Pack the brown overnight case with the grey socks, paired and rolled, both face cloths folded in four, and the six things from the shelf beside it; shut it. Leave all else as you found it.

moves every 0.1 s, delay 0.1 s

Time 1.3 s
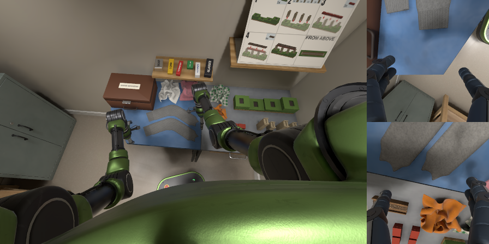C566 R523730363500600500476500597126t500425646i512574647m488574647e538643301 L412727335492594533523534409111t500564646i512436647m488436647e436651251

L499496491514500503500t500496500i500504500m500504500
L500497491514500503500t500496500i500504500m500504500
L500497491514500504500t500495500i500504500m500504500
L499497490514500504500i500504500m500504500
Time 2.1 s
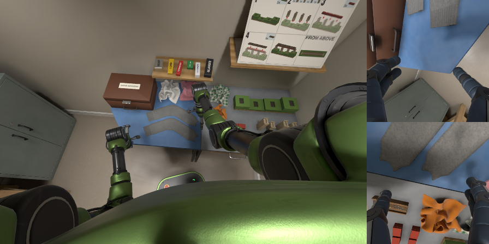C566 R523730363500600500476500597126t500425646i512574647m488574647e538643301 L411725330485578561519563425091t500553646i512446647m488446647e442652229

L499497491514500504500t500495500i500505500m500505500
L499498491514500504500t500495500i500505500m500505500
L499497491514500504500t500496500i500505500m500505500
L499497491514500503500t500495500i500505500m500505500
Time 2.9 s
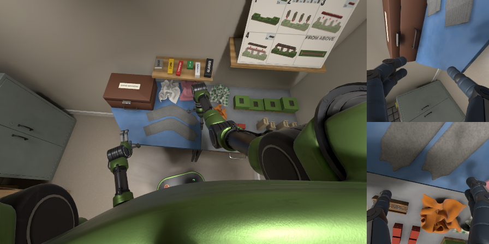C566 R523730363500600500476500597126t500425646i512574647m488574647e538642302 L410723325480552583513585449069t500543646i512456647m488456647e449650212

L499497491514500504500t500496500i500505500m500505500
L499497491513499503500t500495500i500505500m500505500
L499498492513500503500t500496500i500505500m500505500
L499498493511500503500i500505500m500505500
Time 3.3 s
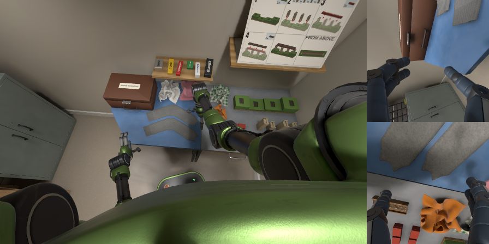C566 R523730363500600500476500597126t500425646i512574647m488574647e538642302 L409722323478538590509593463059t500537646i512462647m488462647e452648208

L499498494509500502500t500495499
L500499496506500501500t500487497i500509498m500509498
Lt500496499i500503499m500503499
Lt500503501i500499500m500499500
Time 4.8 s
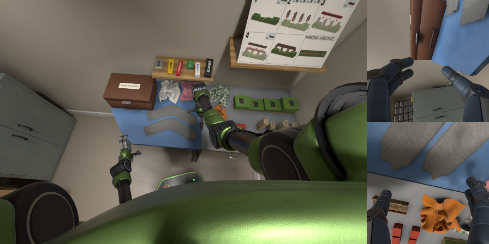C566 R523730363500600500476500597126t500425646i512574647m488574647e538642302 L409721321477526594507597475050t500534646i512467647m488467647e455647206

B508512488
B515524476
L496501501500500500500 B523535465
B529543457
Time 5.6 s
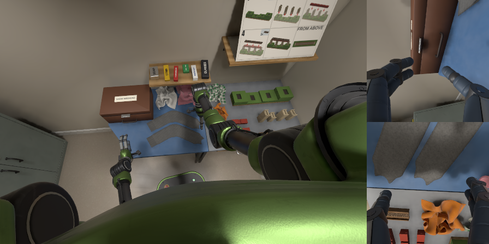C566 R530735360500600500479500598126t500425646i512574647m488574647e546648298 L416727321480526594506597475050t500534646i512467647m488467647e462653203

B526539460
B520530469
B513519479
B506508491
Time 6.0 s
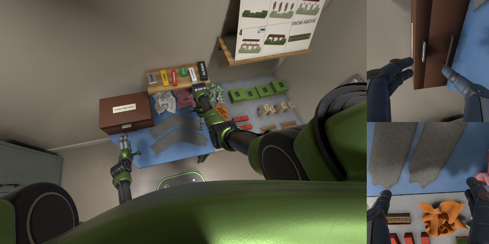C566 R526732362500600500477500597126t500425646i512574647m488574647e542644300 L412723321478526594506597475050t500534646i512467647m488467647e458649204

hold
hold
hold
hold
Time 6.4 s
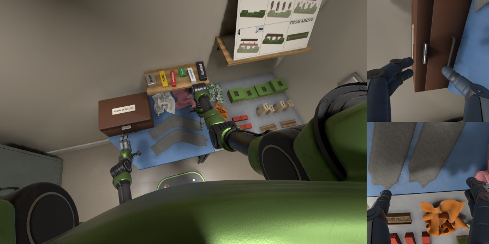C566 R526731362500600500476500597126t500425646i512574647m488574647e540645301 L412723320477526594506597475050t500534646i512467647m488467647e457649205

hold
L497502502501500500500t500499500
L498502504t500497500i500503500m500503500
L499503506503500501500t500496499
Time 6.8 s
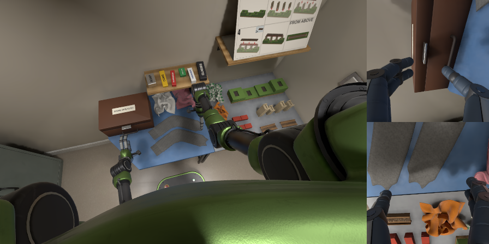C566 R525732363500600500476500597126t500425646i512574647m488574647e540644301 L411723321477525594506597475049t500533646i512467647m488467647e457649206

L499504509504500501500t500497500i500503500m500503500
L498505513505500501500t500498500
L496505517505500501500t500495499i500504499m500504499
L495505518505500501500t500496500i500505500m500505500
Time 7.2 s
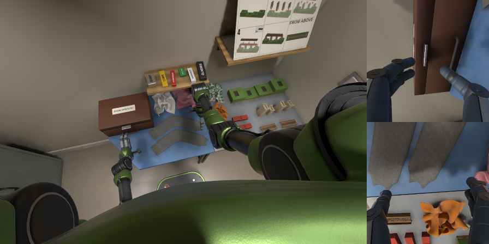C566 R525732362500600500476500597126t500425646i512574647m488574647e540644301 L410725325477521595505598480043t500530645i512470647m488470647e454650209

L494504519505500501500t500495500
L495503519505500501500t500496501i500504501m500504501
L495502521505500501500t500496500i500505500m500505500
L495501523505500501500t500496500i500505500m500505500
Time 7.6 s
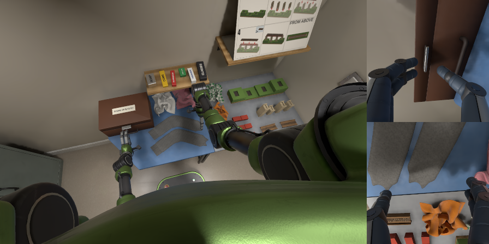C566 R525732362500600500476500597126t500425646i512574647m488574647e540644301 L409726332477515596504599486032t500524646i512475647m488475647e452652214

L494500525504500501500t500498499i500502499m500502499
L494500523503500501500t500495499i500504499m500504499
L495500517502500501500t500499500i500501500m500501500
L498500509t500497500i500502500m500502500
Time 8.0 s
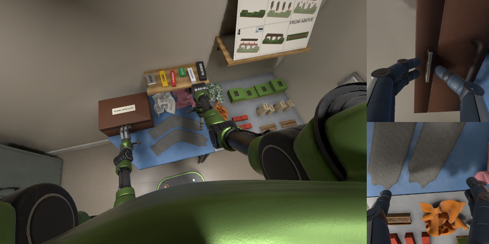C566 R525732362500600500476500597126t500425646i512574647m488574647e540644301 L407726340476510597503600490024t500520645i512479646m488479646e448654222

Lt500499501i500502501m500502501
Lt500499500i500500501m500501500
Lt500496499i500503500m500503500
L500500502500500500500t500494498i500504499m500505499
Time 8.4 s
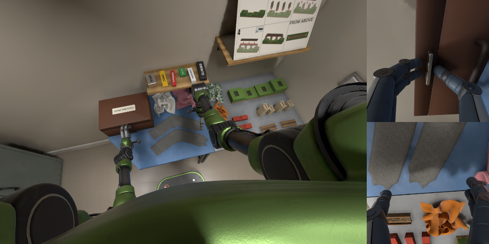C566 R526730362500600500476500597126t500425646i512574647m488574647e541643301 L407725340476509597502600491021t500519645i512481646m488481646e448653223

Lt500494498i500504499
Li500503499
L499499500t500497500i500502500m500502500
Lt500498500i500502500
hold
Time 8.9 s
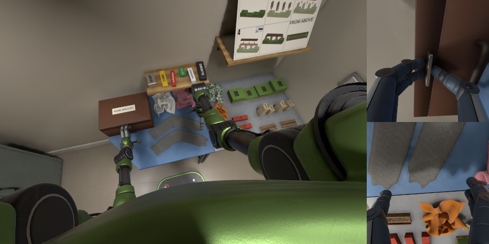C566 R525732362500600500476500597126t500425646i512574647m488574647e540644301 L407726342476509597502600491009t500512644i512486645m488486645e447654224

Lt500498499i500502500m500502500
hold
hold
Lt500498500i500501500
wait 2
L500498500t500497499i500501500m500501500
L501496500499500500500
L501493500
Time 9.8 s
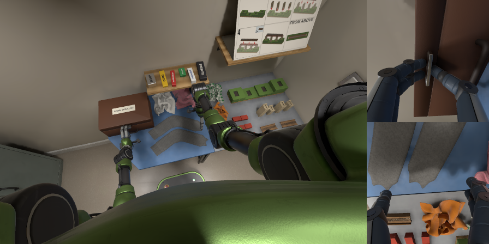C566 R525732362500600500476500597126t500425646i512574647m488574647e540644301 L406726342476509597502600491006t500511644i512489645m488489645e447654224

L501491500498500500500
L501490500t500503502i500497502m500497502
L502491500498500499500
L502492500t500501501
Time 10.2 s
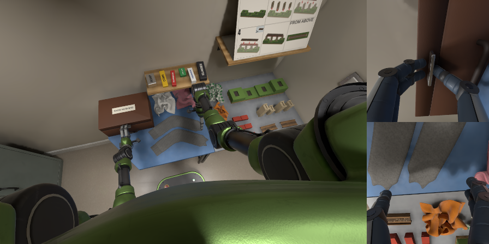C566 R526732362500600500476500597126t500425646i512574647m488574647e540644301 L407724342476511596503599489011t500516646i512488646m488488646e447654222

L501494500
Lt500496499
Lt500494498
L501499499t500493498
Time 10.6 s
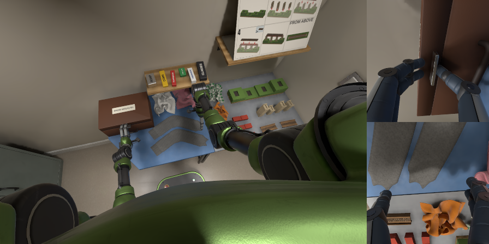C566 R525732362500600500476500597126t500425646i512574647m488574647e540644301 L407723342476513596503599488017t500520647i512486647m488487647e448654222

Lt500492498
Lt500492497
Lt500491497
Lt500491497
Lt500491497
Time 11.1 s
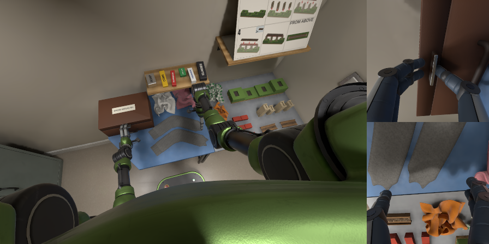C566 R526732362500600500476500597126t500425646i512574647m488574647e540644301 L407723342476513596503599488015t500518646i512486647m488487647e448653222

L501497499t500491497
L501494499499500500500t500490496
L501492499498500500500
L501491499t500490496
L502491498498500500500t500489496
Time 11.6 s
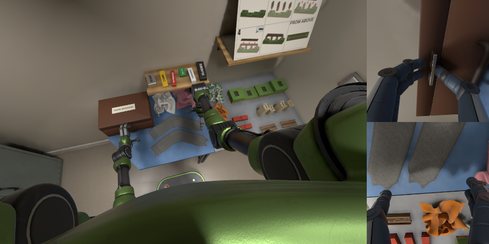C566 R526732362500600500476500597126t500425646i512574647m488574647e540644301 L407722342477514596503599486014t500517646i512486647m488487647e448653221

L502490497
L501490497498500499500
L501490498498500499500t500489496
L501490499498500499500t500489496
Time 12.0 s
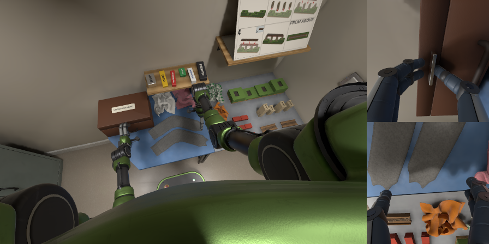C566 R526732362500600500476500597126t500425646i512574647m488574647e540644300 L407719342477516596504599484013t500517646i512486647m488487647e448653219

L501490499498500500500t500488496
L500490499498500500500
L500490500497500500500
L500490500t500490496
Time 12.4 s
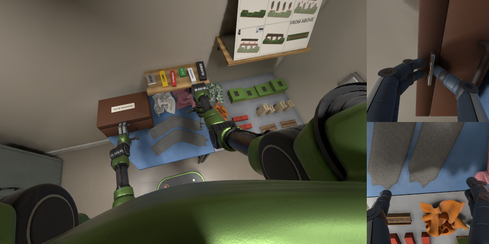C566 R526732362500600500476500597126t500425646i512574647m488574647e540644300 L407717342477519595505598481011t500514646i512486647m488487647e449653219

L500490500498500499500
L500491500498500499500
L500490500498500499500t500491496
L501491500497500500500
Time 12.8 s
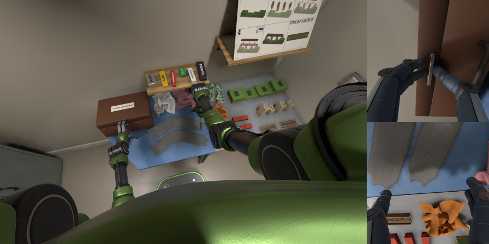C566 R526732362500600500476500597126t500425646i512574647m488574647e540644300 L407715343477522595506598479011t500514646i512486647m488487647e449653219

L501490500
L501490500498500500500t500492496
L500490500498500499500
L500490500498500499500
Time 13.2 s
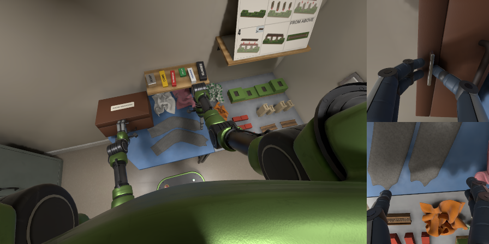C566 R526732362500600500476500597126t500425646i512574647m488574647e540644300 L407712344477525594506597476011t500514645i512486647m488487647e448653219

L500491500498500499500t500492496
L500491500498500500500
L500490501498500500500
L500490500497500500500
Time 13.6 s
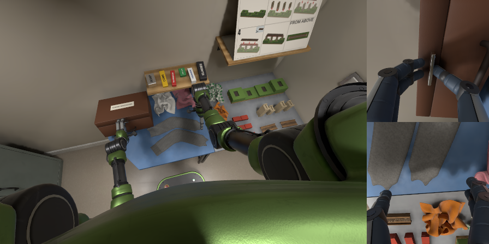C566 R526732362500600500476500597126t500425646i512574647m488574647e540644300 L407710344477528593507596473012t500515645i512486647m488487647e448653219

L500490501497500499500t500491497
L500490500
L500491501498500499500
L500491500498500500500
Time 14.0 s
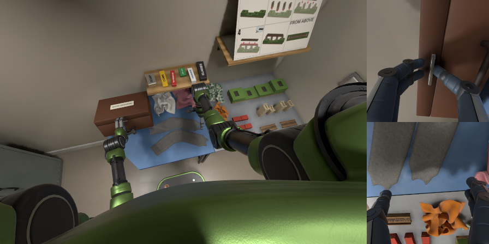C566 R526732362500600500476500597126t500425646i512574647m488574647e540644300 L407707345477531592507595470012t500516645i512486647m488487647e448653220

L500490501498500500500
L500490501498500500500
L500491501497500499500
L500491501
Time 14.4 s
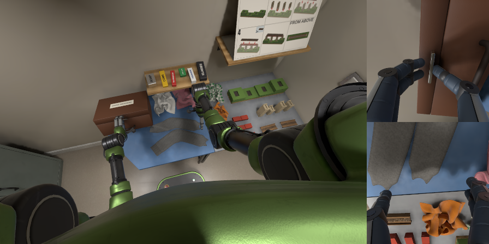C566 R526732362500600500476500597126t500425646i512574647m488574647e540644300 L406705346477533592508594467012t500515645i512486647m488487647e448653221

L500491501498500499500
L500491501498500499500
L500491502497500500500
L500490502
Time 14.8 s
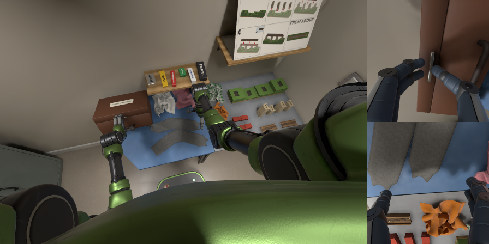C566 R526732362500600500476500597126t500425646i512574647m488574647e540644300 L406703347478536590509593465011t500514645i512486647m488487647e447654222

L500491502498500500500
L500493503498500499500
L499493504497500499500t500498499
L499493504t500498500
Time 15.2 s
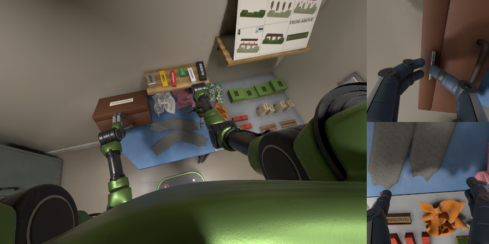C566 R525732362500600500476500597126t500425646i512574647m488574647e540644301 L406700349478539589509592462007t500510644i512486647m488487647e446654224

L500492503498500500500t500499500
L500492502498500500500t500499500
L500492503498500499500t500499500
L499492503498500499500t500498499
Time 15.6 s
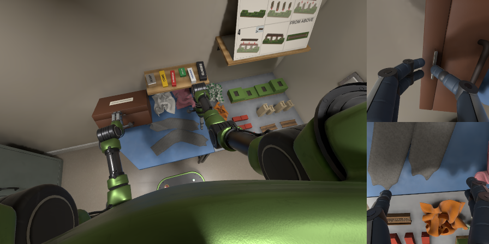C566 R525732362500600500476500597126t500425646i512574647m488574647e540644301 L405698350478542588510591459011t500514645i512486647m488487647e445654226

L499492503498500499500
L499492503498500500500
L500492503498500500500
L500492503498500500500t500494498
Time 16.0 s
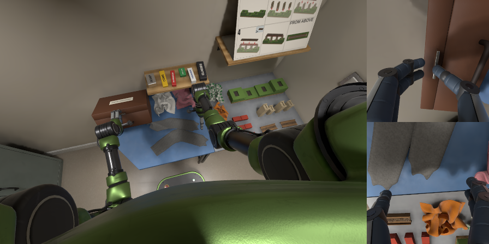C566 R525732362500600500476500597126t500425646i512574647m488574647e540644301 L405696351479545587511589457014t500517646i512486647m488487647e445654228

L500492503
L499494503498500499500t500501500
L499494503498500499500t500503501
L499494503498500499500
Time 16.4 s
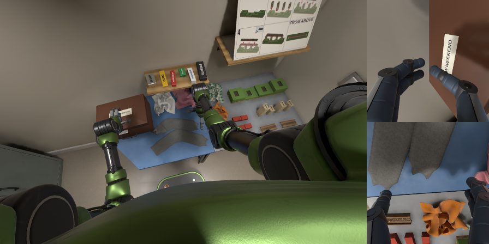C566 R525732362500600500476500597126t500425646i512574647m488574647e540644301 L405694353479547586511589455009t500512645i512486647m488487647e444654231

L500494503498500500500
L500493503498500500500
L500493503498500500500
L499493503498500499500
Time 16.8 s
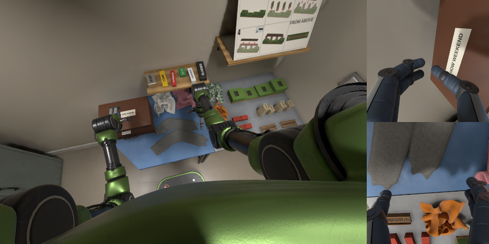C566 R525732362500600500476500597126t500425646i512574647m488574647e540644301 L405692354479549585511587453011t500515645i512486647m488487647e443654233

L499493504498500499500
L499494504498500499500
L499494504
L499494503498500500500
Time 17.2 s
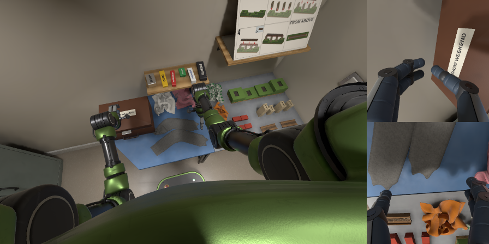C566 R525732362500600500476500597126t500425646i512574647m488574647e540644301 L404690355480551584512586450011t500515645i512486647m488487647e442654236

L499493503498500500500
L499493503
L499494504498500499500
L499494504
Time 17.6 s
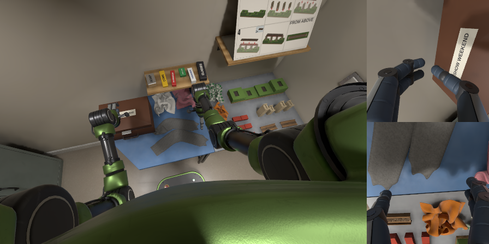C566 R525732362500600500476500597126t500425646i512574647m488574647e540644301 L404688357480553582512585449011t500515645i512486647m488487647e441654238

L499494504498500499500
L499494504498500500500
L499494504498500500500
L499494504498500500500
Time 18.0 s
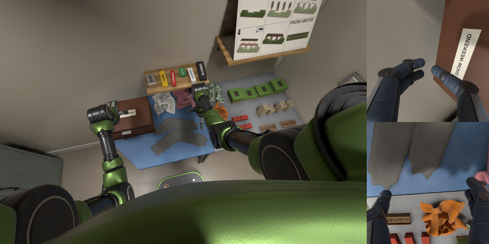C566 R525732362500600500476500597126t500425646i512574647m488574647e540644301 L403686358480555581513584447011t500515645i512486647m488487647e440654241

L499494504
L499494504498500499500
L499494505
L499494505498500499500
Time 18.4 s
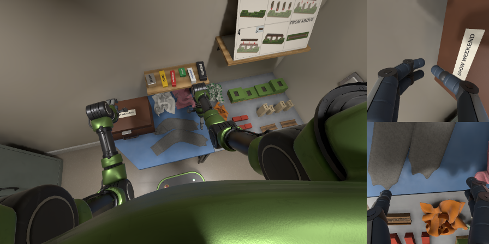C566 R525732362500600500476500597126t500425646i512574647m488574647e540644301 L403684360480557580514582445011t500515645i512486647m488487647e439654244

L499494504498500500500
L499494504498500500500
L499494504498500500500
L499494505
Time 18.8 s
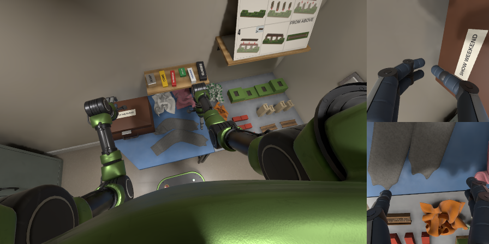C566 R525732362500600500476500597126t500425646i512574647m488574647e540644301 L402683362481559579514581443011t500515645i512486647m488487647e438653247

L499494504498500499500
L499494505
L499494505498500499500
L499495504
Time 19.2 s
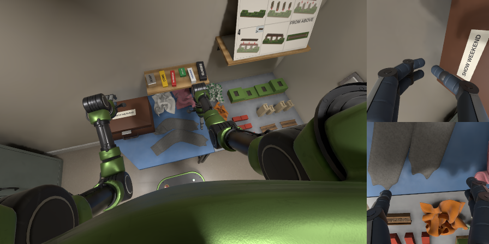C566 R525732362500600500476500597126t500425646i512574647m488574647e540644301 L402681364481560577515580441011t500515645i512486647m488487647e437653251

L499495504498500500500
L499495505498500500500
L499495505498500500500
L499495505
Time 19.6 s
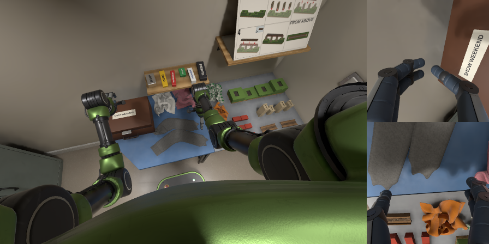C566 R525732362500600500476500597126t500425646i512574647m488574647e540644301 L402680366481562576515578439011t500515645i512486647m488487647e436652254

L499496503499500500500
hold
hold
hold
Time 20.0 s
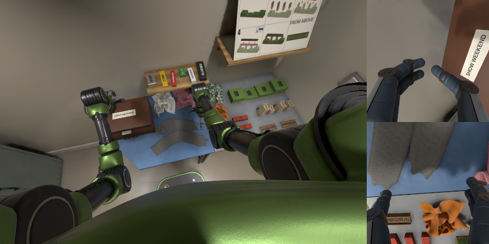C566 R525732362500600500476500597126t500425646i512574647m488574647e540644300 L401679367481563575515577438011t500515645i512486647m488487647e435651256

R500499498500498500500t500502501i500498501m500498501 L502500494501500500500t500501500i500499500m500499500
R500499497500495500500t500507503i500495502m500495502 L503501489502500500500t500502500i500498500m500498500
R500500496500492500500t500503501i500498501m500498501 L504503482503500500500
R500500495500490500500t500510503i500492502m500492502 L505503477504501501500t500502500i500498500m500498500
R500500494500488500500t500499498i500500499m500500499 L506506473505501501500m500498500
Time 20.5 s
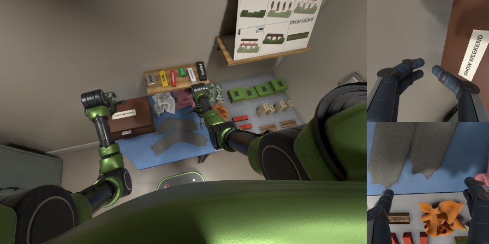C566 R525732361500600500472500596124t500429647i512571648m488571648e540645300 L402679364481562576515578440014t500516645i512485647m488485647e436652253

R500501494500487500500t500500498i500499499m500499499 L507507471505500501500t500502500i500498500m500497500
R499501494500486500500t500498497i500500498m500500498 L507509470506500501500t500502500i500498500m500498500
R498502495500486500500t500502499i500498499m500498499 L507510471506500501500t500503500i500497500m500498500
R498502496500486500500t500504499i500497499m500497499 L507512472506500502500t500502500i500498500
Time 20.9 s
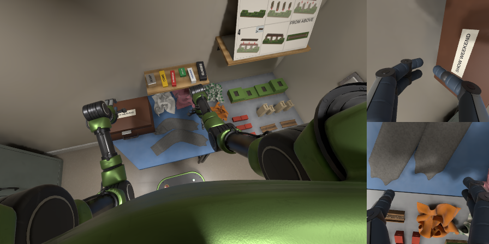C566 R525732360500600500458500591120t500431646i512568647m488568647e539646298 L404681355481557580514582444018t500518645i512483647m488483647e440654241

R498502496500486500500t500505500i500496500m500496500 L507512472506500502500t500502500i500498500m500498500
R498502496500486500500t500505500i500496500m500496500 L506513473506500502500
R497503496501486500500t500505500i500496500m500496500 L506514474506500501500t500502500i500498500m500498500
R497503497501486500500t500505500i500496500m500496500 L506515474506500501500
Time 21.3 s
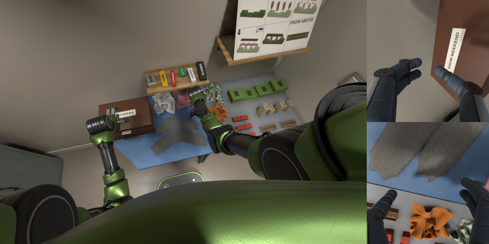C566 R524733359500600499443500582111t500436646i512564647m488564647e538646297 L406686346480551583512586450023t500520645i512481647m488481647e445654228

R497503498500487500500t500505500i500496500m500496500 L506516474506500501500i500498500m500498500
R496504498500487500500t500505500i500496500m500496500 L506518474507500502500t500501500
R496504499500487500500t500505500i500492500m500492500 L506521473508500502500t500501500
R495505499500487500500t500505500i500496500m500496500 L506525473509500502500
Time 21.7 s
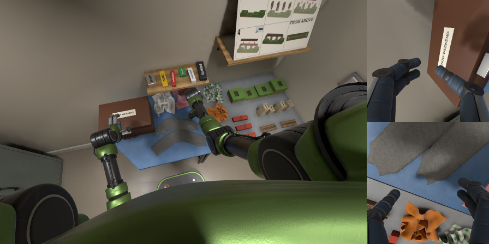C566 R523734359500600500431500572100t500442646i512559647m488559647e537647296 L408691338479545587511589457026t500522645i512479647m488479647e449653217

R495505499500487500500t500505500i500496500m500496500 L506527473509500502500t500501500i500499500m500499500
R494506499500487500500t500505500i500496500m500496500 L506528474509500502500
R494507499500487500500t500505500i500492500m500492500 L506528475508500502500t500501500i500499500
R494507499501487500500t500505500i500496500m500496500 L505529478508500502500
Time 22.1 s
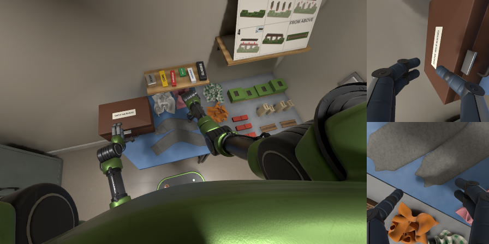C566 R521736359500600500420500560089t500448646i512554647m488554647e536646295 L410700330479535591509594466028t500523646i512478647m488478647e455650207

R494507500501487500500t500505500i500496500m500496500 L505528481508500502500t500501500i500499500m500499500
R494507499500487500500t500505500i500495500m500495500 L504527486508500502500
R495507500500487500500t500505500 L503526490508500502500
R495507500500487500500t500505500i500495500m500495500 L501525494507500502500
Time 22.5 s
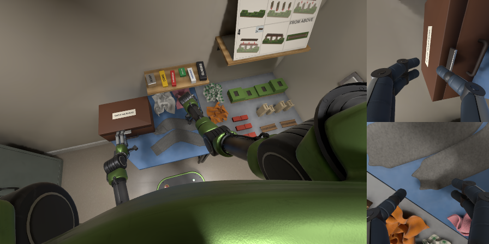C566 R519739359500600500412500547077t500454646i512548647m488548647e534646296 L411709323478526594506597475030t500524646i512477647m488478647e458648202

R495508500500487500500t500505500i500495500m500495500 L500524497507500502500
R495509500500486500500t500505500i500495500m500495500 L500524498506500502500
R495509500500486500500t500505500i500495500m500495500 L501523499506500501500
R496509500501486500500t500505500i500495500m500495500 L501521499505500501500
